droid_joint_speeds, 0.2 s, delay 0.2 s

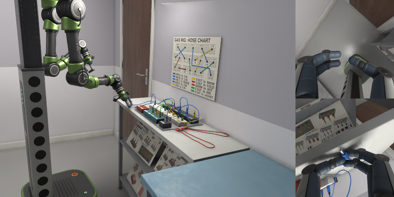R joints -25 -2 89 -36 -85 -26, 530 -110 855, 63 9 -78, 29 89 34, 0, tips 0 -7 126, 12 13 130, -12 2 127. L joints 26 -14 140 27 -109 100, 358 341 1058, 11 33 -94, 48 -84 -24, 16, tips 0 17 130, 12 -16 131, -12 -16 130. Torso joints 744. Base. Camera -301 -1566 1334, 54 80 -24, 83 -55 3

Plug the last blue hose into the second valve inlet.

[-0.01, -0.02, 0.17, 0.01, -0.12, -0.07, 1.00, 0.000, 0.000, 0.000, 0.000, -0.006, -0.007, 0.000, 0.000, 0.000, 0.00, -0.01, 0.01, 0.00, 0.00, 0.00, 0.87, 0.000, 0.000, 0.000, 0.000, 0.000, 0.000, 0.000, 0.000, 0.000, 0.000, 0.000, 0.000, 0.00]
